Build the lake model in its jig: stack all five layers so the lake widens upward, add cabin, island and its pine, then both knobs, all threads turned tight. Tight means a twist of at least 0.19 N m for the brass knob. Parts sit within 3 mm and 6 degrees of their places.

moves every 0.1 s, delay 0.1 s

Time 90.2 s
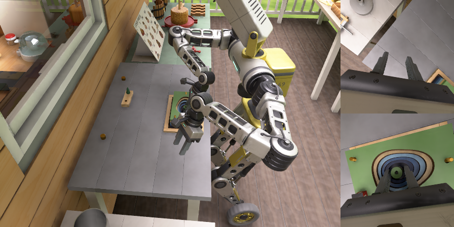C543 R515731505458591504510500600035e505660563 L505700414465593486461500592045e578661376

R500485500e501488502
R497475502e502481508
R490467506500499500500
R479468512500498500500
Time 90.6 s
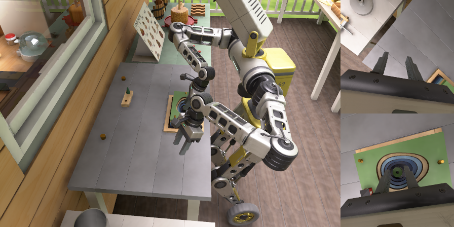C543 R514723505458591503509500600035e506655565 L505700414465593486461500592045e578660376

R466478518500497500500
R457489522500496500500
R453494524500495500500
R453496525500495500500
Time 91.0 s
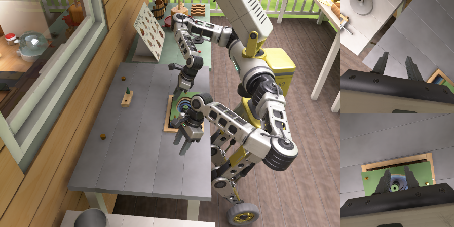C543 R499715513458591501504501600035e509650580 L505700414465593486461500592045e579660376

R453498525500495500500e512502529
R454499524500495500500e511501524
R454499524500496500500
R454500524500496500500
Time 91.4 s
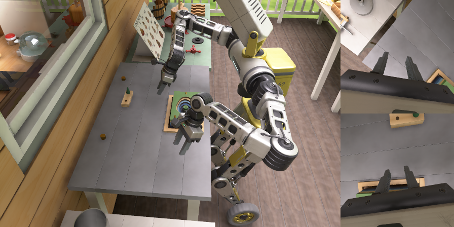C543 R479714523459591498497500600035e514651593 L505700414465593486461500592045e579660376

R455501524500495501500
R457501523500495501500
R459501522501496501500
R460502521501496500500
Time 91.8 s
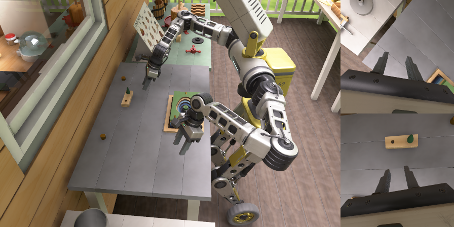C543 R460714533459591496491500600035e516654598 L505700414465593486461500592045e579660376

R461503520500496500500
R463504519500496501500
R465507518500497501500
R472510514500498500500
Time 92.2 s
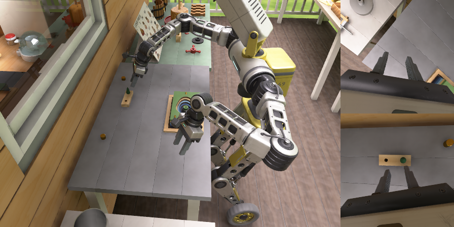C543 R444716541459591494485500599035e515657598 L505700414465593486461500592045e579660376

R484514508500498500500e497505495
R493512503
R498506501
hold
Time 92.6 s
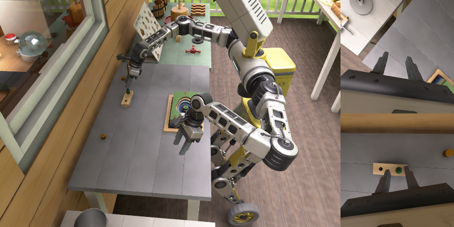C543 R437721545460591493483500599035e513660595 L505700414465593486461500592045e578660376

hold
hold
R500502500
R500505500
R500507500
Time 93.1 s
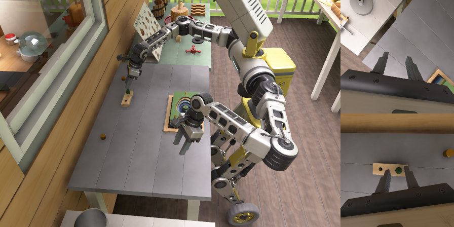C543 R437721545459591493483500599035e513660595 L505700414465593486461500592045e578660376

R500506500
R500505500
R500505500
R500506500
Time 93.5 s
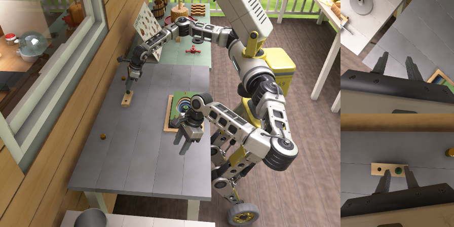C543 R437724545459591493483500599035e513661595 L505700414465593486461500592045e578660376

R500506500
R500506500
R500506500
R500506500
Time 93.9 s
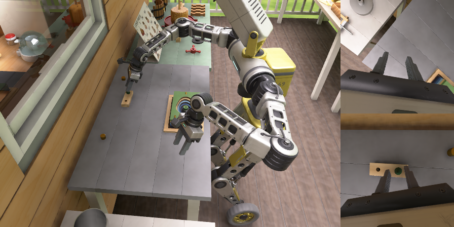C543 R437726545459591493483500599035e513662595 L505700414465593486461500592045e578660376

R500506500
R500506500
R500506500
R500506500
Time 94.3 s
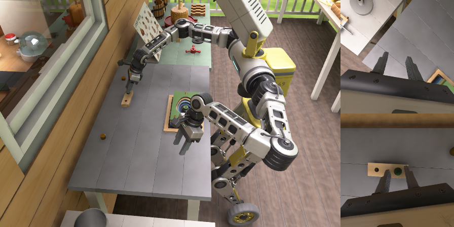C543 R437729545459591493483500599035e513664595 L505700414465593486461500592045e578660376

R500506500
R500506500
R500506500
R500505500
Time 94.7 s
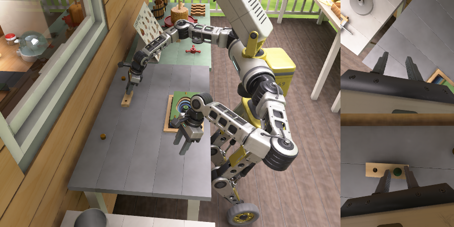C543 R437732545459591493483500599035e513665594 L505700414465593486461500592045e578660376

R500504500
hold
hold
R500500500500500500477
